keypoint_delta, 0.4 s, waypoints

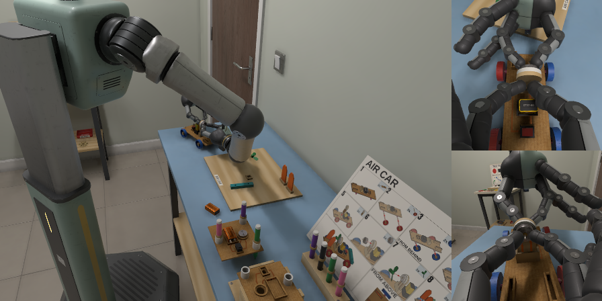R -66 656 1281, -58 -1 82, 82 0 58, 6, tips 0 -13 145, 23 78 145, 0 11 147, -23 84 143. L -95 648 1322, 44 64 -63, -82 0 -57, 0, tips 0 10 144, 23 -97 134, 0 -8 146, -23 -97 134. Base. Camera 743, 1 52 86, 100 -2 0

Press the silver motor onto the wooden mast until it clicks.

R500500500505500503495500496t500501499i500511494m500496497r500511492 L500500500489500492510500507t500508501i500493494m500495501r500493494 B500500500
